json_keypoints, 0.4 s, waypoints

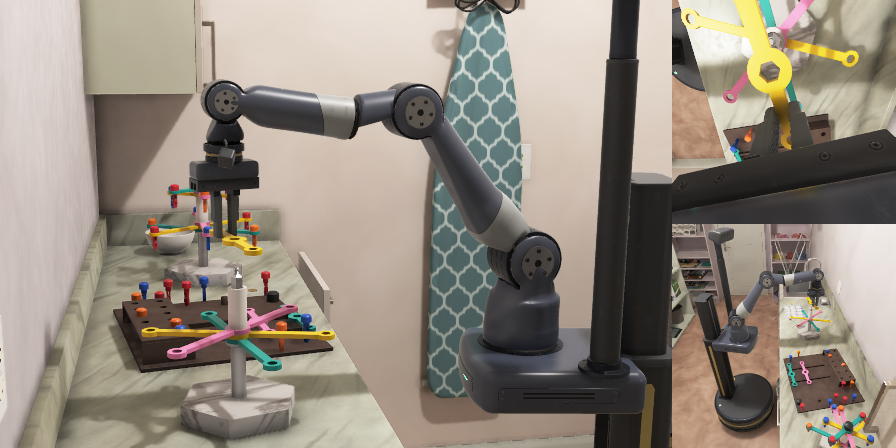R 612 153 314, 0 0 -100, 89 45 1, 15. Base. Camera 415 1727 633, 0 -98 -19, -100 0 0
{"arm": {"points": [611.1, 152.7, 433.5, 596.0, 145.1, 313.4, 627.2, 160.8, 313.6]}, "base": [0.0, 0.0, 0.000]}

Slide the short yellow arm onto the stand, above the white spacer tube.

{"arm": {"points": [609.5, 178.5, 414.3, 600.4, 174.8, 294.3, 618.4, 184.1, 294.3]}, "base": [0.0, -0.1, 0.000]}
